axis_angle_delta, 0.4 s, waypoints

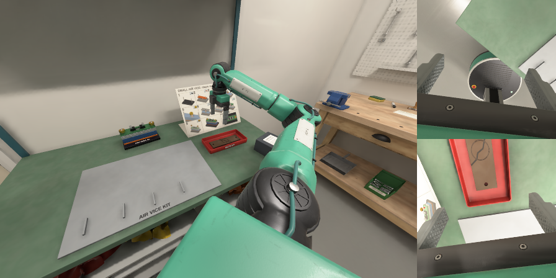R 396 -648 186, -1 0 -100, -86 51 1, 110. L 671 209 325, 0 0 -100, 0 -100 0, 110. Base. Head -58 36. Camera 101 -76 509, 43 -69 -59, -85 -53 0

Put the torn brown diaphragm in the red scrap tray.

done
